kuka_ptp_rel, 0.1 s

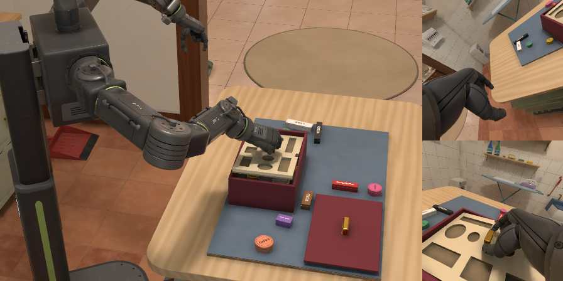R joints 91 77 -111 126 26 -51 117, 514 -287 123, 34 36 -87, 84 -53 11, 15, tips 12 19 104, 13 58 105, 5 37 52, -8 35 47, -18 35 42. L joints 99 67 -93 131 66 -69 57, 464 198 212, 0 0 -100, -98 22 0, 32, tips 13 -8 104, 12 -70 106, 5 -37 62, -9 -34 55, -18 -33 50. Torso joints 746. Base. Camera -162 -1744 1180, 28 79 -54, 94 -34 -2

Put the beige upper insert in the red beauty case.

R: PTP_REL {A1 -0.82, A2 0.41, A3 -0.03, A4 -0.29, A5 -1.30, A6 1.56, A7 1.44}
R: GRIP(0.4)
L: GRIP(32.3)
